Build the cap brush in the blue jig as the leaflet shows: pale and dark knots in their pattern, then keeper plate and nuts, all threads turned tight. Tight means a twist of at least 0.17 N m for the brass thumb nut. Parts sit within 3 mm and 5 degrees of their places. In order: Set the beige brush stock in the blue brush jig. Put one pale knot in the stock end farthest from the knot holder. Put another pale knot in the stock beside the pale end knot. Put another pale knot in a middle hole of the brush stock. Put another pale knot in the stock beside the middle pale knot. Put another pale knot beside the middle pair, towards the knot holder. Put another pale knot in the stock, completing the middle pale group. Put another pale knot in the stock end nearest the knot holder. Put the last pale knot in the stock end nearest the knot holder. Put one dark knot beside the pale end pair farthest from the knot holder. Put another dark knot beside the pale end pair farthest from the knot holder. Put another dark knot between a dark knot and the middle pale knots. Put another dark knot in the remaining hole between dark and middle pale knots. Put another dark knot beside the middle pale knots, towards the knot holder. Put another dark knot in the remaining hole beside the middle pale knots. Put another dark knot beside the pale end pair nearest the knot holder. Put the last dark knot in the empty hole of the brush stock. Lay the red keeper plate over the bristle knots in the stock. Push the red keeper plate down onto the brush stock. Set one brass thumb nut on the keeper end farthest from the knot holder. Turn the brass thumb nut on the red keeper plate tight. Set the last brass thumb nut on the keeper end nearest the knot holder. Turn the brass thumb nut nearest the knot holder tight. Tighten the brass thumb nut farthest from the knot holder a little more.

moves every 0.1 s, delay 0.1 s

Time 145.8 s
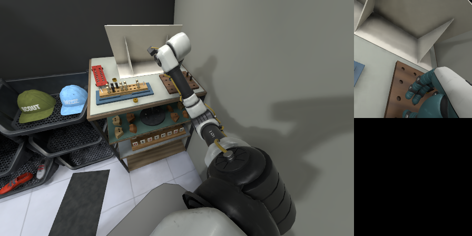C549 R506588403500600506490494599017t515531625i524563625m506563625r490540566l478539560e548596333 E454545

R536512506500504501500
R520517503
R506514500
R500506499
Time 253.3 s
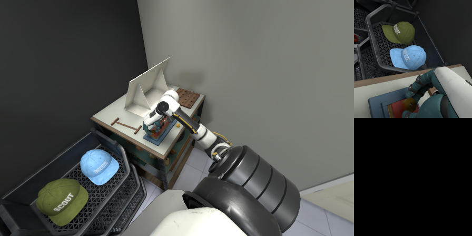C546 R471633357500600501402500480019t515530624i524563625m507564625r490540566l479539559e549616316 E454545

R500500498500548500500t502520494i498494498m499490497l501500497
R499500498501553501500t502517495i498492498r500500497
R499500498501551501500t502518494i498491497m500490496r500500497l501501498
R498500498501549500500t502520493i498489497r500500497l500500498
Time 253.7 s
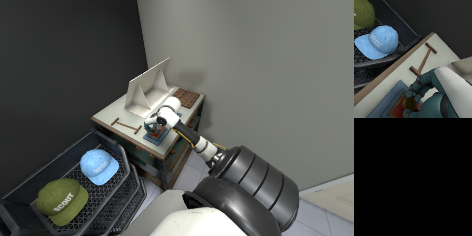C546 R471633357500600501410499544016t515532624i524564625m506563625r490540563l479540556e544626302 E454545

R499500498500549500500t502522492m500489495l500500498
R499499498500540499500m500490496r500500497l500500498
R499499498500523499500l500501498
hold
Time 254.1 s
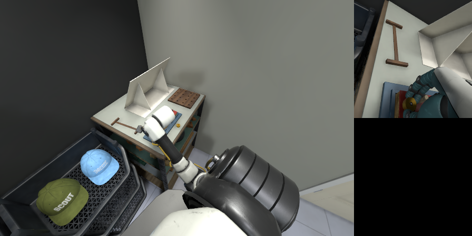C546 R471633357500600500445500583016t514533624i524563625m506563625r490540559l479540554e523633286 E454545

Rr500501498l500501498
hold
Rt502517494i498491497m499491496
R499500499501496500500t501507498i499497499m500497499r500500501l500500501
R499500499501491500500t500499500i500501500m500501500r500499501
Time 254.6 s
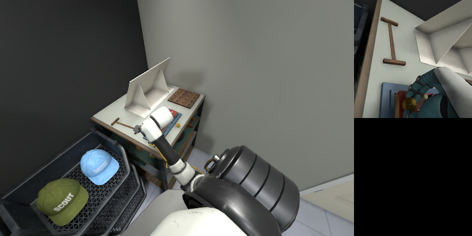C546 R471633357500600500445500584016t514532624i524563625m506563625r491541557l478541552e523633286 E454545

R500500499500477500500t500497500i500503500m501503500
R500500499500463499500t499497500i500504500m500504500
R500500499500454499500m500503500
R499499498500451500500i500501500
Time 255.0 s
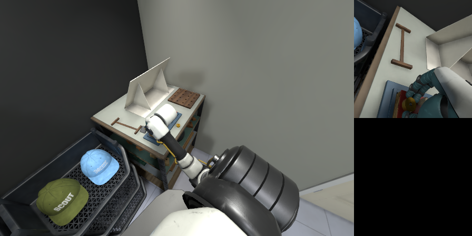C546 R471633358501600501420500559023t515528624i524567625m506566625r491540558l478541553e540628299 E454545

R499500497499449500500t500499500r500500502l500500502
R499499497499447500500r500500504l500500503
R499499498499451501500r500499503l501498505
R498498498499468501500t501499500r500500502l501498503
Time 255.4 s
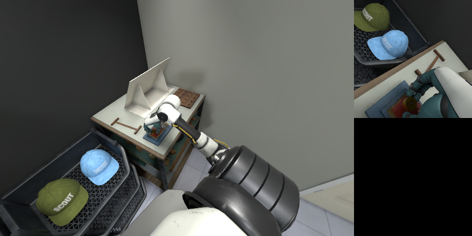C546 R471633357501600501400501503025t514528624i524567625m506567625r491540560l478541554e550618312 E454545

R499499498r500500502l501499503
Rr500500502l500500502
hold
Rr499500502
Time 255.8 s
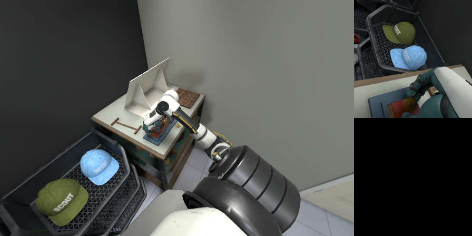C546 R471633357500600501403500476026t515527624i524567625m506567625r491540564l479539559e548615317 E454545

hold
Rt500505500i500496500m500495500r500501502
hold
R499500498t500505500i500495500m500494500
Rt500501500i500499500m500499500
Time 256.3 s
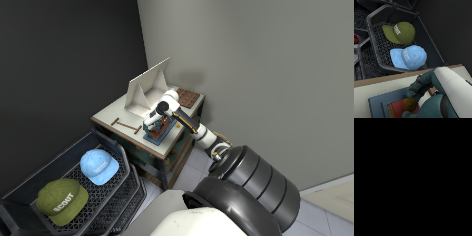C546 R471633357500600500403500476020t515530625i524565625m506564626r490540566l479539559e548615317 E454545

R499500498500508500500t501510497i499496499m500495498r500500499l500500499
R500500498500528500500t502519494i499492497m500492496r500500497l500500497
R500500498501546500500t503523491i498490496m499490495l501500497
R499500497501553500500t503522492m499490495r499500497
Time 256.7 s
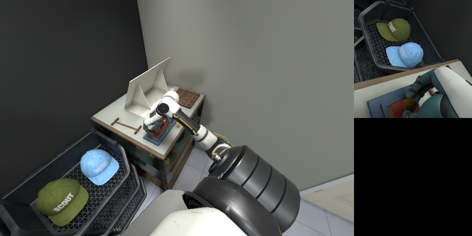C546 R471633357500600500400500499017t515531624i524563625m507563625r491540564l479539557e551618312 E454545

R498499497501552501500i498488496m499489495r499500497l501501498
R498499498501550501500t502521493l500500498
R499499498501549500500r500500497l500500498
R499499498500541499500r500501497l500500498
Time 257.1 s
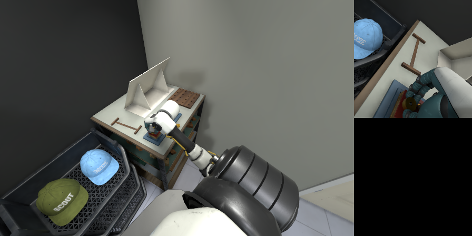C546 R471633357499600500423499564016t515532624i524563625m506562625r490540561l479540555e532631292 E454545

R499499497500525499500
Rr500501497l500501498
hold
hold
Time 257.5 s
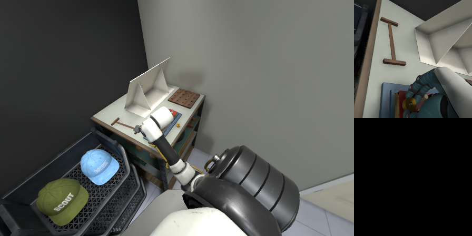C546 R471633357500600500446500584016t514532624i524563625m506562625r490541558l478540553e522633285 E454545

Rm500490496r500501499l500501499
hold
hold
R498498499t503522492r500501499
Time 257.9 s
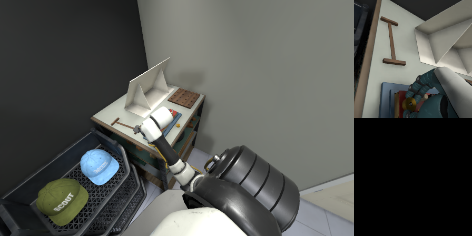C546 R471633357500600500446500584016t514532624i524563625m506562625r490542557l478542551e522633285 E454545

hold
hold
hold
R499499498501496500500t502513496i499493498m500494498
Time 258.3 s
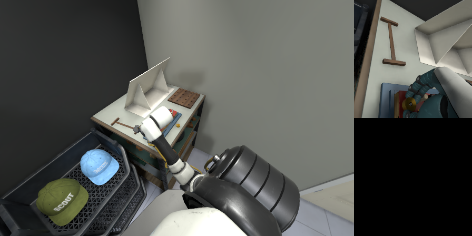C546 R471633357500600500445500584016t515532624i524563625m506562625r490543556l478542551e521633286 E454545

R499499498501490500500t500502500i500499500m500499500
R499499498500476500500t500498500i500502500m500502500
R499499498500462500500t499497500i500504500m500504500
R500499498500454500500
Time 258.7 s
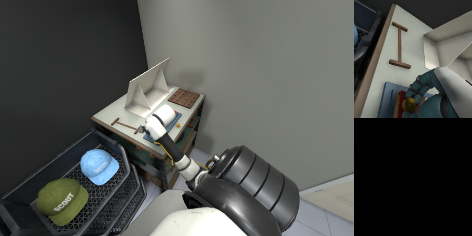C546 R471633358501600501423500564021t515529624i524565625m506564625r490543556l478542551e534630295 E454545

R500500498499451500500i500502500
R499500498499449499500t500498500i500499500m500501500r500499502l500499502
R499500498499447500500i500499500m500501500r500499504l501498503
R499499498500452501500r500497505l501498506
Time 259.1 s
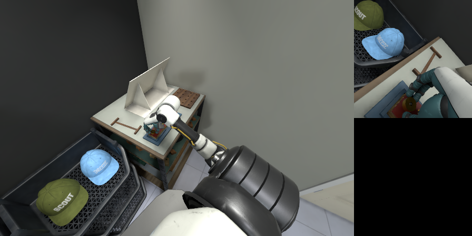C546 R470633357501600501400501501024t514527624i524566625m507566625r490542558l478541553e549618313 E454545

R499499499500471501500r500499506l500500504
Rl500500502
R500499498499498500500i499501500r500500504l500500502
hold
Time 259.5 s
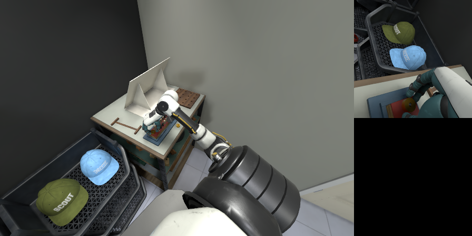C546 R470633357500600501403500475025t514527624i524566625m507567625r490541564l478540557e548616317 E454545

R500500498
Rr500500501l500500501
hold
Rl501500501
R500501498
hold
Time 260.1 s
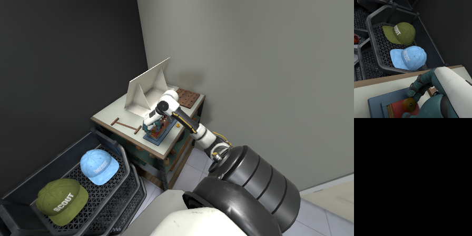C546 R470633357500600500403500475026t514527624i523567625m507567625r490540566l479539559e548615317 E454545

hold
R500500498
hold
Rt501504500i500498500m500496500
Rt501505500i500496500m500495500
R499499499500501500500m500494500
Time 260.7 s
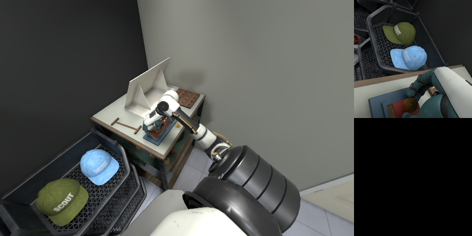C546 R470633357500600500403500475023t515528624i523566625m507566626r490540566l479539559e548616317 E454545

Rt500504500i500496500m500500499
R500500499501502500500t500499500i500496500
R500500499501519500500t500507498i500498499m499495498
R500500498500540500500t501514495i499495498m499490497r500500497l500500498
